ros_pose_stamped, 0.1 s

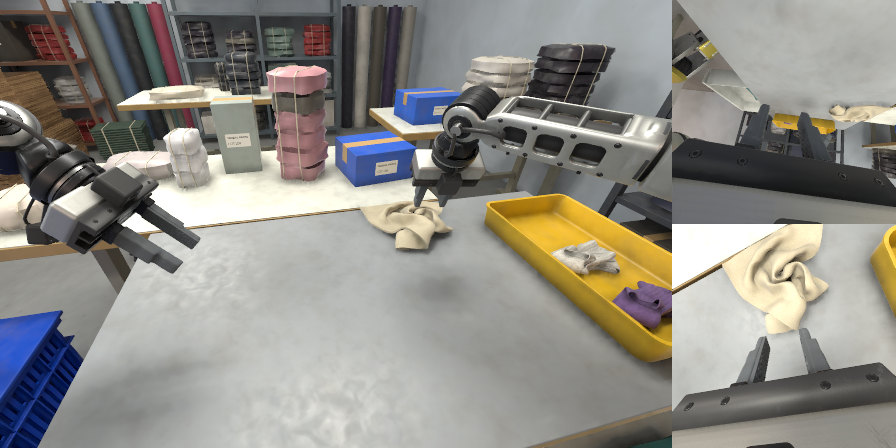R 591 -307 890, 42 -9 -90, -21 -98 0, 40. L 454 125 939, -20 -69 -69, 96 -27 0, 38. Base. Head -11 34. Camera 127 -18 1181, 81 -16 -56, -20 -98 0
right_pose: {position: {x: 0.5906, y: -0.3072, z: 0.8900}, orientation: {x: 0.970, y: -0.102, z: 0.218, w: 0.024}}
right_gripper: {position: 0.0396}
left_pose: {position: {x: 0.4543, y: 0.1246, z: 0.9392}, orientation: {x: 0.733, y: 0.556, z: -0.314, w: 0.235}}
left_gripper: {position: 0.0381}
base: {forward: 0.0000, left: 0.0000, turn_left: 0.000}
head: {pan: -0.200, tilt: 0.600}

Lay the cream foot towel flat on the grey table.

right_pose: {position: {x: 0.5923, y: -0.3045, z: 0.8810}, orientation: {x: 0.971, y: -0.102, z: 0.214, w: 0.023}}
left_pose: {position: {x: 0.4544, y: 0.1247, z: 0.9392}, orientation: {x: 0.733, y: 0.556, z: -0.313, w: 0.235}}
base: {forward: 0.0001, left: 0.0000, turn_left: 0.000}
